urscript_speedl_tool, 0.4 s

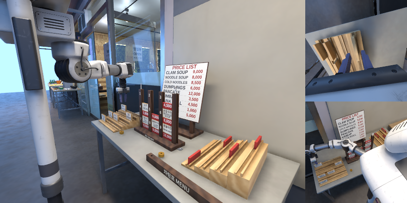R -267 228 1278, 0 100 1, 79 -1 61, 31. Base. Camera 391, 0 18 98, 100 1 0

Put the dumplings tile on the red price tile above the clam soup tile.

speedl(in_tool([0.001, 0.000, 0.070, 0.00, 0.00, 0.00]), a=5)
rq_move(183)
set_base([0.000, 0.000, 0.000])
